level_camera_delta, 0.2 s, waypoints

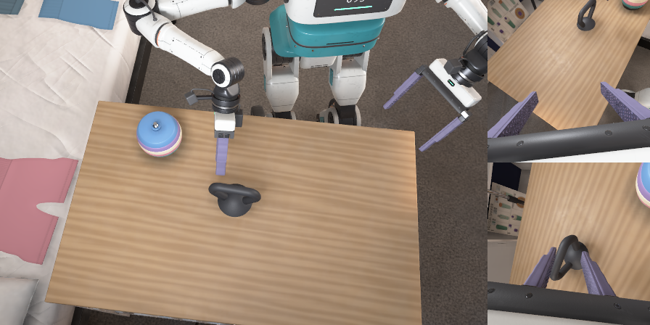R -63 1081 436, -10 83 -54, -6 54 84, 51. L 407 988 502, -49 82 -30, -53 0 85, 128. Camera 1229, 0 93 38, 100 0 0

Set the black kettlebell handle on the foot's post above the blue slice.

R527509481497512489500 L500500500500500500500
